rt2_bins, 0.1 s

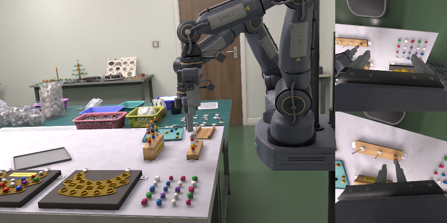R 413 155 965, 0 0 -100, -32 95 0, 22. L 363 331 1079, 0 0 -100, 0 100 0, 110. Base. Camera 208 1390 1297, 22 -95 -21, -98 -20 -8

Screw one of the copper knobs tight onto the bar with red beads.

0 139 114 128 128 128 130 203 128 128 128 128 128 128 0 128 128 128
